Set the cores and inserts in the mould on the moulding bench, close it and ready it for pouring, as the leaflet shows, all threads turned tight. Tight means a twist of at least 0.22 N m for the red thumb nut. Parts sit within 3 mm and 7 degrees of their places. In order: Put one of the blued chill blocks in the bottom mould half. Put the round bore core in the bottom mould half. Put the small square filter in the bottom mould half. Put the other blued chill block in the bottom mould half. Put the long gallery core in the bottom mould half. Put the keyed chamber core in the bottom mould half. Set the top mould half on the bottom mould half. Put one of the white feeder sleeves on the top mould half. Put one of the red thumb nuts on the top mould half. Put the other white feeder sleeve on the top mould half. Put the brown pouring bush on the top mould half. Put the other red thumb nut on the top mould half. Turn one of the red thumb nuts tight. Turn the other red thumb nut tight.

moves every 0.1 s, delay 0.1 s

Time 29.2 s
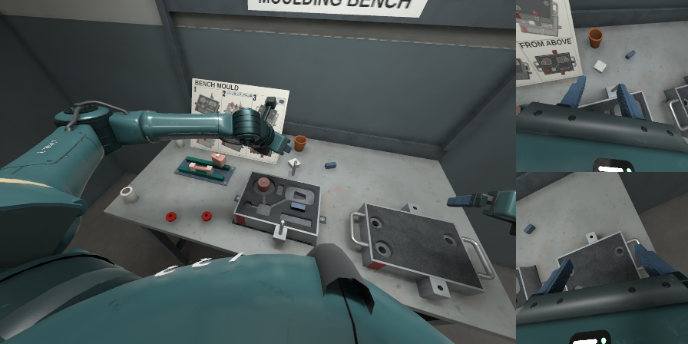C548 R625592304526582551589500455110e629563207 L518598366545571554576501435056e420553326

B527487510
B516492506
hold
hold
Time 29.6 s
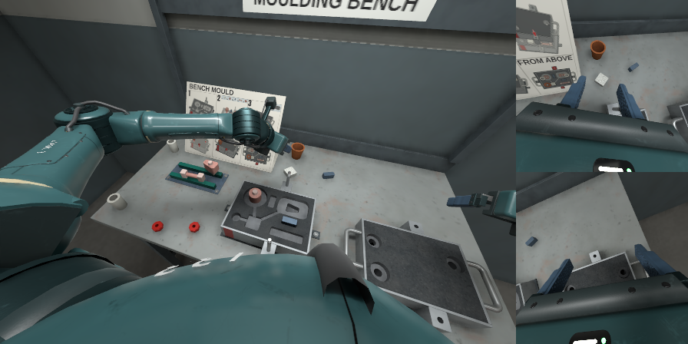C548 R625592304526582551589500455110e627563204 L518599366545571554576500435056e418553324

hold
hold
hold
hold
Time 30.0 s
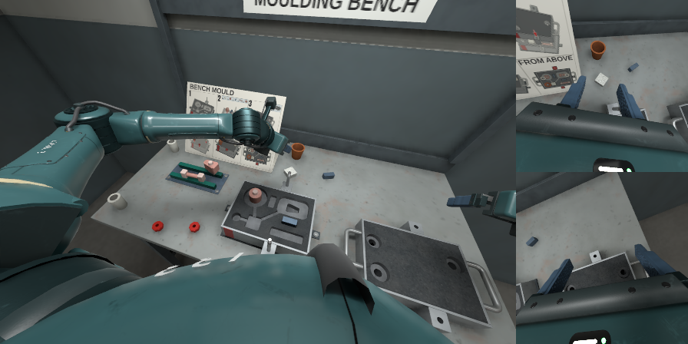C547 R625592304526582551589500455110e628563204 L518598366546571554576501435056e419553325

hold
R491503507500497500460 L491494500499498500500
R482507515500495500460 L481488500499496501500
R471511524501492500460 L469487500498494501500
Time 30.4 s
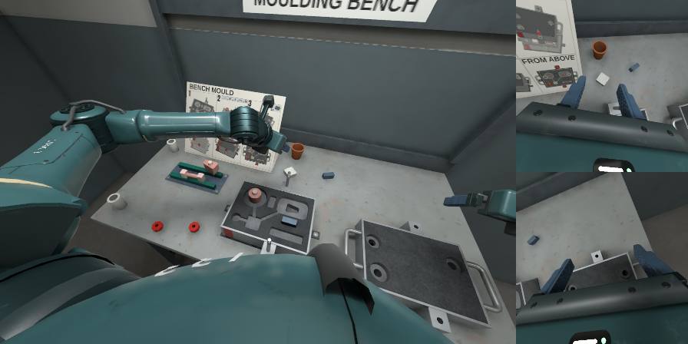C547 R621593307524582552591500458098e627567208 L514596366543571555578500438056e416552324

R462514530501489500462 L460490500497492501500
R455516535502487500500 L453494500497491501500
R451517538502485500500 L450497500497490501500e466490480
R449518539502485500500 L449500500497490502500e469490479
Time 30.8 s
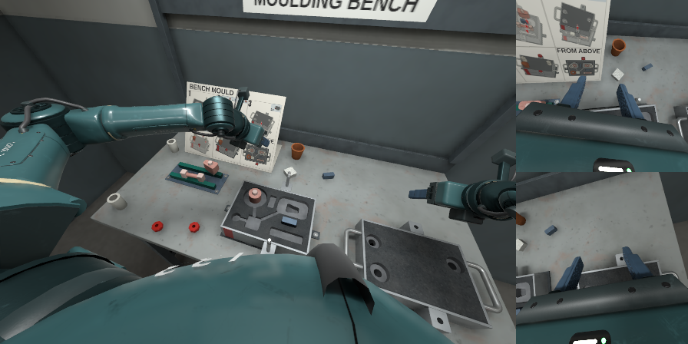C547 R605599320515581557597501474066e623577219 L497593366536574557585499447056e406549319

R449518540502485500500 L450501500497490502500e470491477
R450519540501485500500 L450502500496489501500
R449519540501485500500 L448501500496489501500
R449518538502485500500 L449502499496490502500
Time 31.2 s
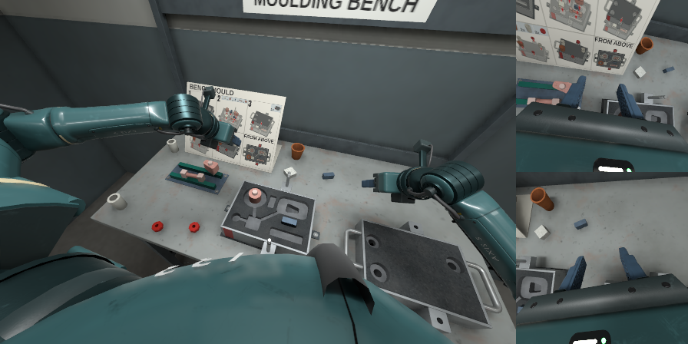C547 R583608337502580560600501497060e613586237 L474593366525577558592499462056e392545308

R450518538502485500500 L451502499497490502500
R450519538502485500500 L454501500497491502500
R450519538502485501500 L459501500497492501500
R451520538502485501500 L467501500498493501500
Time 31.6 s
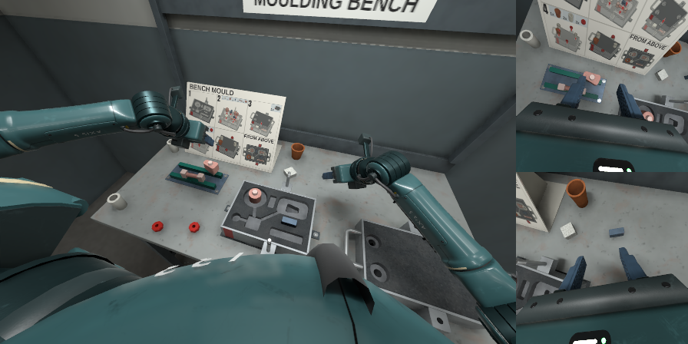C547 R560616354488578561598500520060e600590253 L453593365515581557597500475056e382542296

R452521537502486500500 L476501500499495501500
R458521532501488500500 L487500500499497500500
R466521526501491501500
R476518519501494501500 L500500500
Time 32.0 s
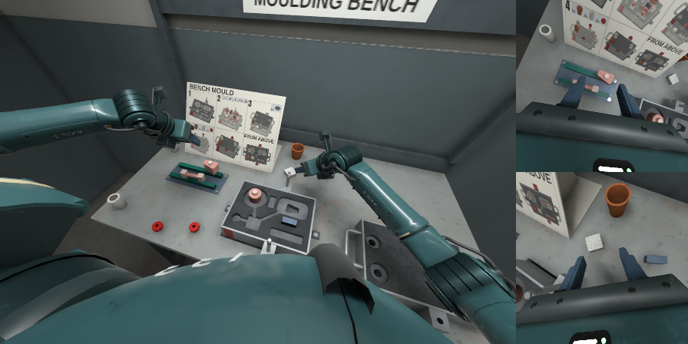C548 R540625369476577559592500539060e586589267 L444594365511582556598500482056e378540290

R485514513501496500500
R493509506
hold
hold
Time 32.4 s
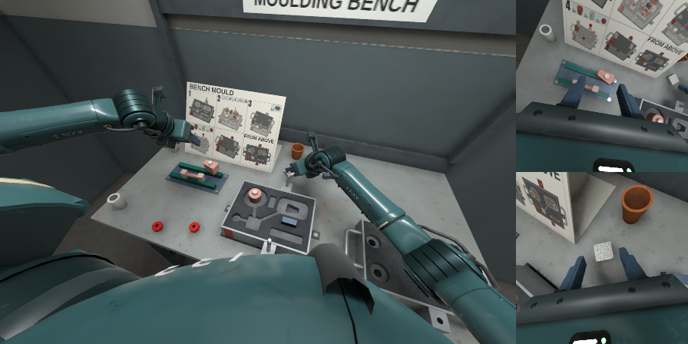C547 R534630374473577558590499543060e578587273 L444594365511582556598500482056e378540290

hold
R499506504500500501500
R497513508
R496518510499499500500
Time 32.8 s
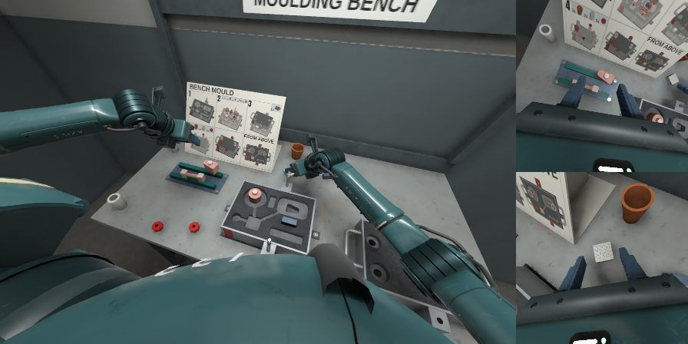C547 R534632375472576558590500543060e577587273 L444594365511582556598500482056e378540290

R496520511
R496519510
R497517507
R498512505
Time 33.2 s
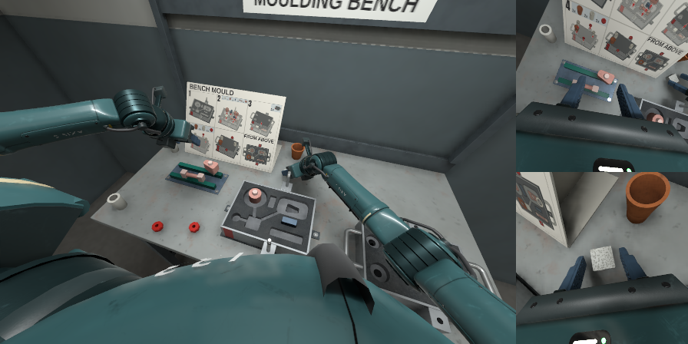C547 R532640379471577557590501544060e570585277 L444594365511582556598500482056e378540290

R499508503
R499504501
hold
hold
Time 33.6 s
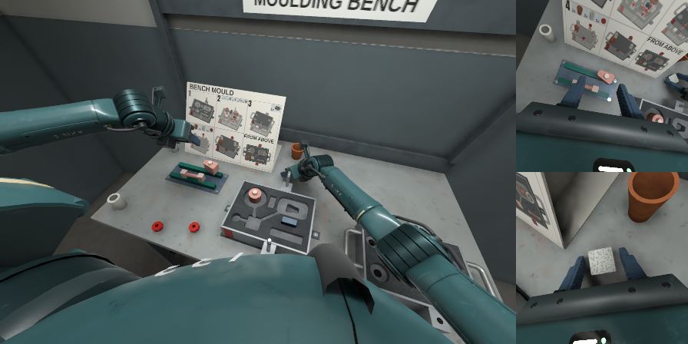C547 R531643381472577557590500544060e566584278 L444594365511582556598500482056e378540290

hold
R501500500500500500460
R501500500500500500460
R500500500500500501460
R500500500500500500460
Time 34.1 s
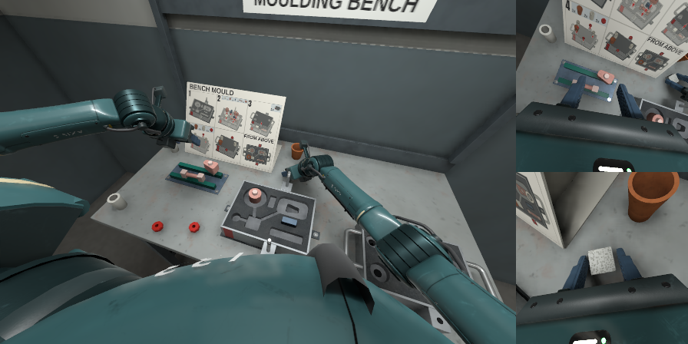C547 R531643380471577557590501544047e566584278 L444594365511582556598500482056e378540290

R500501500500500500460
R500501500500500500490
R500497500500500500490
R500491500500500500490
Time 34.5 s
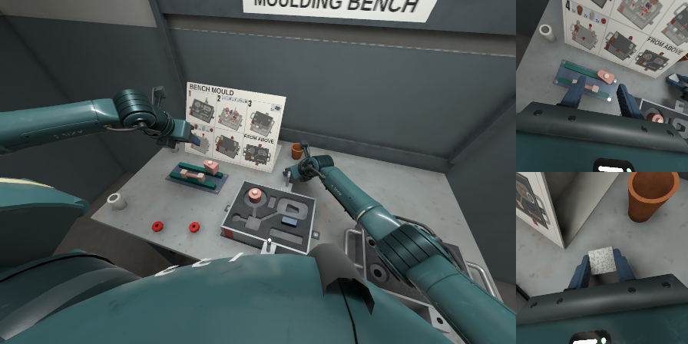C547 R531643380471577557590501544039e566584278 L444594365511582556598500482056e378540290

R499481500500499500500
R499471499500498500500
R498462497500496500500
R496455495500494500500
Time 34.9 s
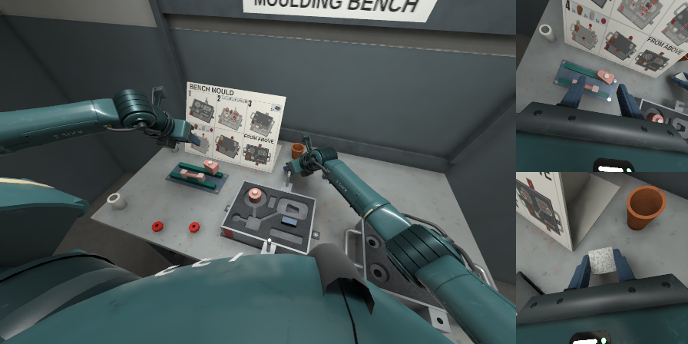C547 R531633380470577557589501546039e570584278 L444594365511582556598500482056e378540290

R494451492500492500500e515493501
R491453486499491500500
R486459478499489500500
R480468468500487500500
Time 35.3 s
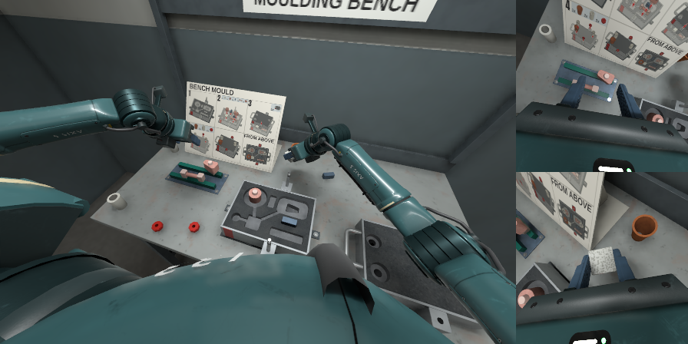C548 R528612375464577553582500557039e577581278 L444593365511582556598500482056e378540290

R475480460500486501500
R473490456499486501500
R471496454499486500500
R471499454499486500500
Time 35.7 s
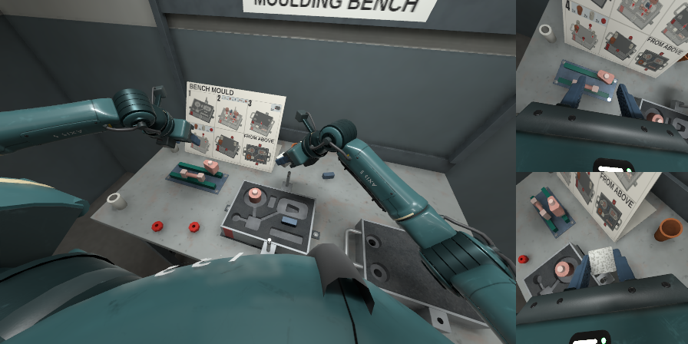C547 R516604355453577543568500574039e584583273 L444593365511582556598500482056e378540290

R472501453500486500500e502513487
R472502453500486501500
R472503454499486501500
R473506455499486500500
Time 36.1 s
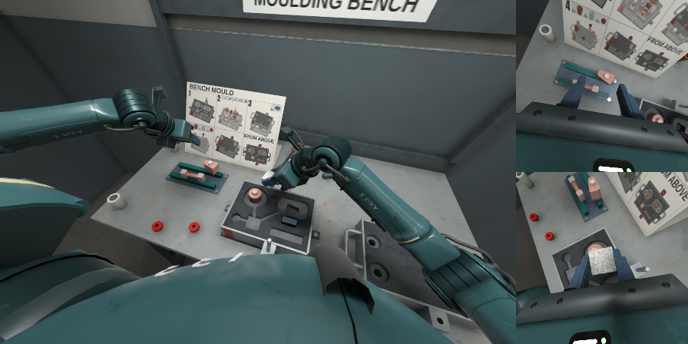C547 R504604335444576533551500586039e585588268 L444594365511582556598500482056e378540290

R474514457499487500500
R478524463500488500500
R484530473500490500500
R491531485500493500500
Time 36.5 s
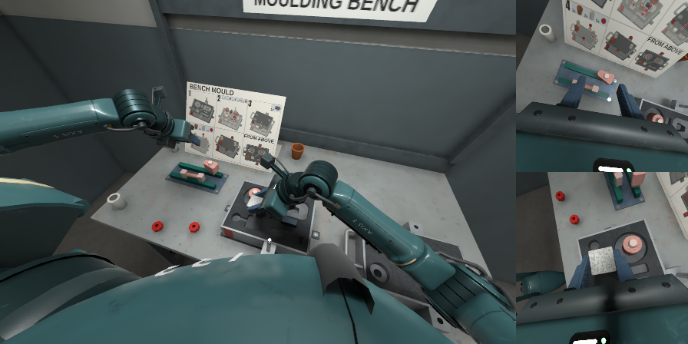C547 R494614319440577522535500594039e585593263 L444594365511582556598500482056e378540290

R496528493500496500500
R499521497
R500513499
hold
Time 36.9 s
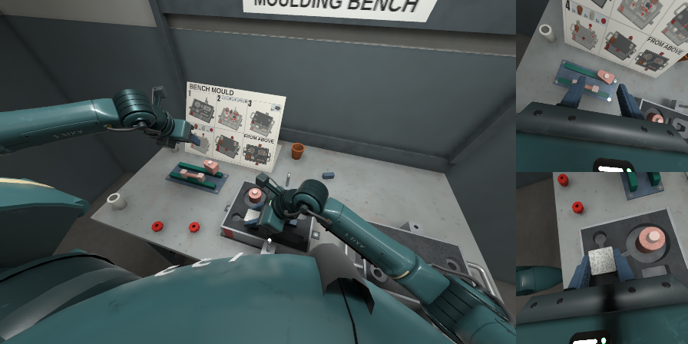C547 R493623317439577520531500595039e584596260 L444594365511582556598500482056e378540290

R501501500
hold
R500500500
R500501500
R500504499
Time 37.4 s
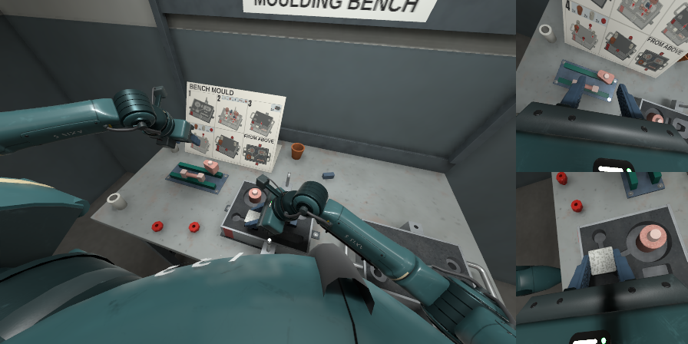C547 R494623317439577520532500595039e584596259 L444594365511582556598500482056e378540290

R500506499
R500506499
R500505500
R500505500
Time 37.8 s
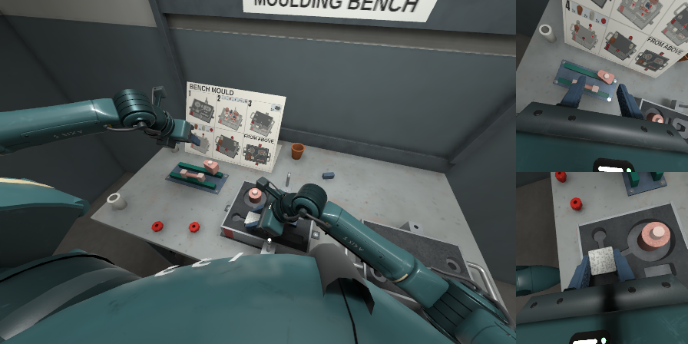C547 R494625316439577520532500595039e584597259 L444594365511582556598500482056e378540290

R500504500
hold
hold
R500502500499500500525
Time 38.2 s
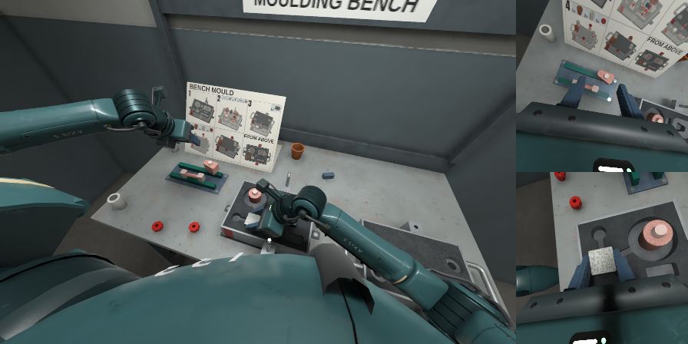C547 R493627316439576520532500595039e584597258 L444594365511582557598500482056e378540290

hold
hold
hold
hold
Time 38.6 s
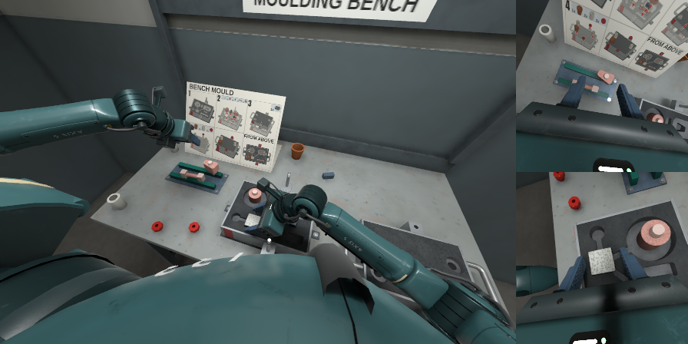C547 R494627317439576520532500595063e584597258 L444594365511582556598500482056e378540290

hold
R499500499
R499493499
R502486502500501500500
R514484511501506500500
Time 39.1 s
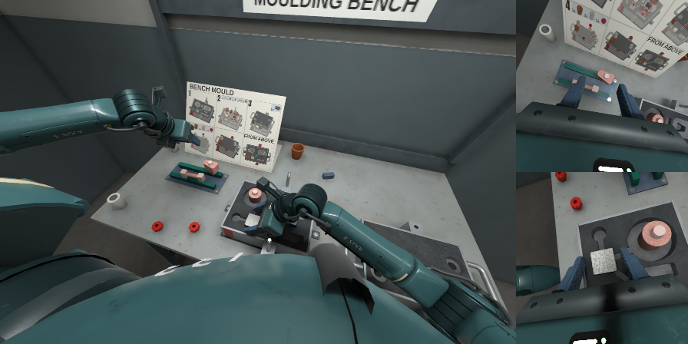C547 R494624317439577520532501595064e585596259 L444594365511582556598500482056e378540290

R526489519500511500500
R536495526500515500500e512499493
R542500531500518500500
R544502531500519500500
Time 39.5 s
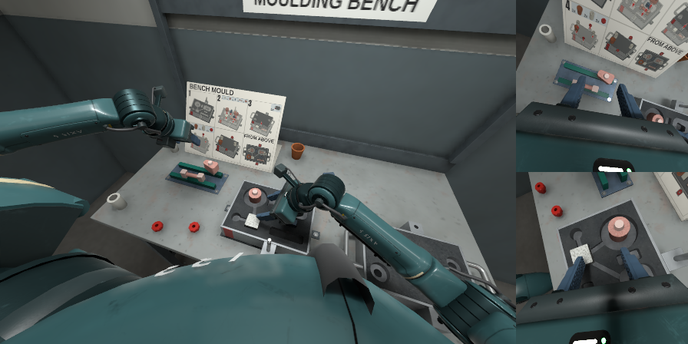C547 R509621327445576533552501586064e590595257 L444593365511582556598500482056e378540290

R544502532500519500500
R545503532500519500500
R545502532500519499500
R545502531501519499500
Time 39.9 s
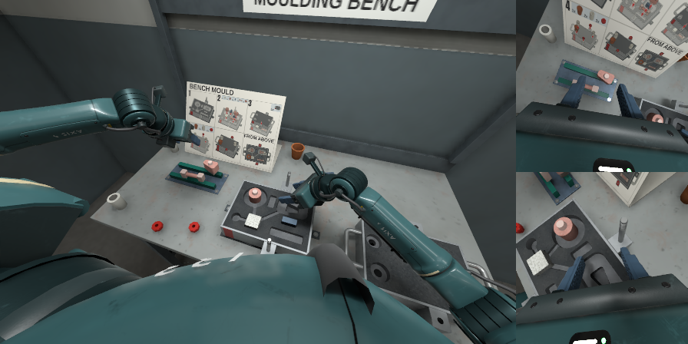C547 R526622340455577545572501570064e594594255 L444593365511582556598500482056e378540290

R544502531501519500500
R545502531500519500500
R546502531500519500500
R545503531501519499500
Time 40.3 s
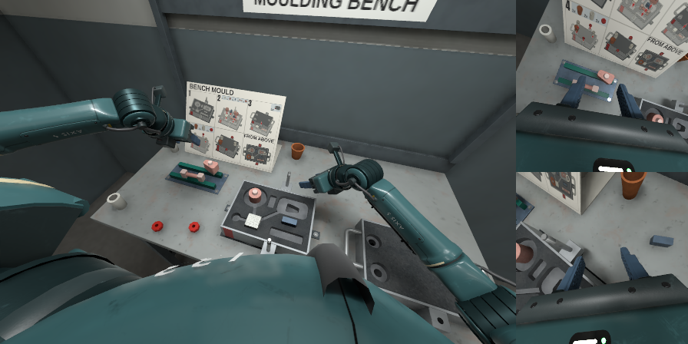C547 R546623354470577556588501547064e595592256 L444593365511582556598500482056e378540290

R544505530501519499500
R541508527500517500500
R536511523500514500500
R528513518500511499500
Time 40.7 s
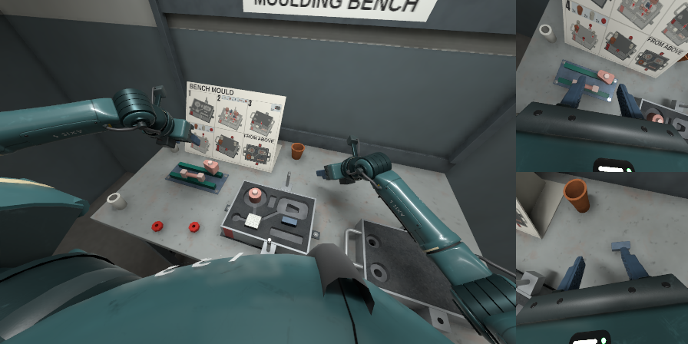C547 R564626366485577562598501522064e594590260 L444593365511582556598500482056e378540290

R518512512500508499500
R508507505
hold
R500500500
